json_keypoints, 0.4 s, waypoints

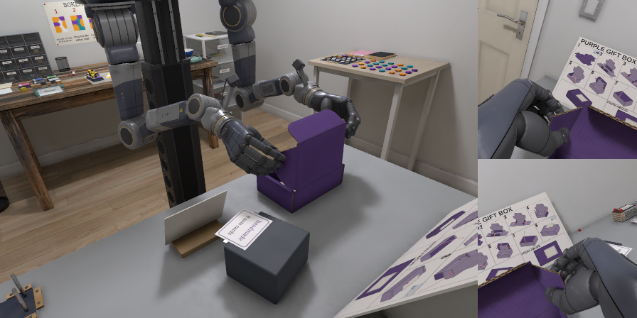R 590 -70 144, 67 57 -47, 71 -67 20, 16, tips 16 33 124, 21 64 125, 4 62 125, -13 62 121, -27 64 110. L 592 141 144, 65 -59 -48, -73 -65 -20, 15, tips 16 -32 124, 21 -63 125, 4 -62 125, -13 -63 122, -28 -64 109. Base. Camera 1013 -469 473, -71 50 -50, 59 80 -5
{"right": {"points": [509.1, -138.5, 201.0, 576.8, -58.1, 140.4, 602.2, -81.9, 147.6], "thumb": [15.5, 32.6, 123.9], "index": [21.5, 64.3, 125.4], "middle": [4.3, 62.0, 124.9], "ring": [-12.8, 61.7, 121.2], "little": [-27.5, 64.4, 109.6]}, "left": {"points": [514.0, 211.2, 201.5, 579.5, 129.5, 140.3, 605.2, 152.2, 147.5], "thumb": [15.6, -32.4, 123.6], "index": [21.3, -62.6, 125.0], "middle": [3.6, -62.1, 124.9], "ring": [-12.7, -62.7, 121.6], "little": [-27.7, -64.2, 109.3]}, "base": [0.0, 0.0, 0.000]}

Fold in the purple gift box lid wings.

{"right": {"points": [509.3, -144.6, 204.3, 571.4, -60.4, 141.7, 602.7, -87.7, 150.6], "thumb": [14.6, 28.0, 123.9], "index": [20.8, 66.1, 125.3], "middle": [4.3, 65.1, 124.9], "ring": [-12.8, 66.3, 121.3], "little": [-27.5, 67.6, 109.6]}, "left": {"points": [514.5, 217.4, 204.3, 574.9, 132.3, 141.6, 606.1, 158.0, 150.4], "thumb": [14.9, -28.7, 124.4], "index": [21.3, -65.2, 125.3], "middle": [3.6, -65.3, 124.9], "ring": [-12.7, -66.1, 121.6], "little": [-27.7, -67.7, 109.3]}, "base": [0.0, -0.1, 0.000]}
